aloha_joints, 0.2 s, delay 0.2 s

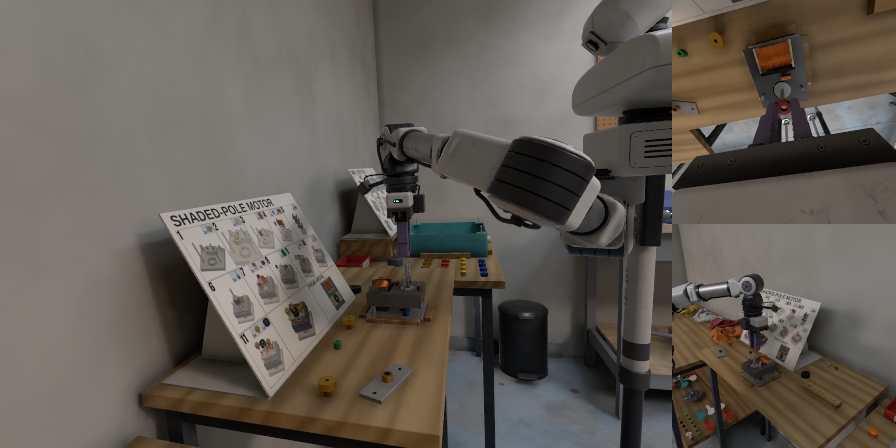R joints -70 105 66 124 64 101 119, 590 23 136, 0 0 -100, 2 -100 0, 19. Torso joints 550. Base. Camera 470 806 304, 32 -94 -13, -95 -31 -7
[-1.219, 1.830, 1.145, 2.169, 1.109, 1.758, 2.076, 0.17, 0.550, 0.000, 0.000, 0.000]

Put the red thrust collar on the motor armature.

[-1.228, 1.817, 1.157, 2.185, 1.120, 1.757, 2.086, 0.13, 0.550, 0.000, 0.000, 0.000]
